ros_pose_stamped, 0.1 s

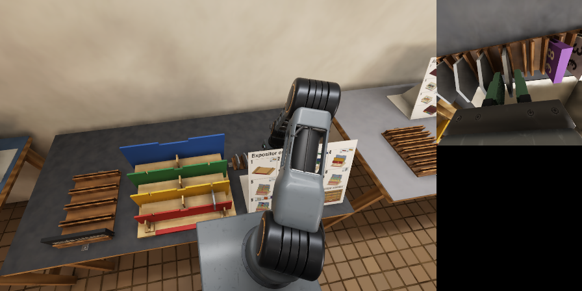R 470 -177 61, 0 0 -100, 0 -100 0, 22. Base. Camera 12 154 848, 57 -10 -81, -17 -99 0
pose: {position: {x: 0.4698, y: -0.1774, z: 0.0605}, orientation: {x: -1.000, y: 0.001, z: 0.001, w: 0.002}}
gripper: {position: 0.0215}
base: {forward: 0.0000, left: 0.0000, turn_left: 0.000}

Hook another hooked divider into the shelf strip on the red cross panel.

pose: {position: {x: 0.4701, y: -0.1774, z: 0.0601}, orientation: {x: -1.000, y: 0.001, z: 0.002, w: -0.002}}
gripper: {position: 0.0000}
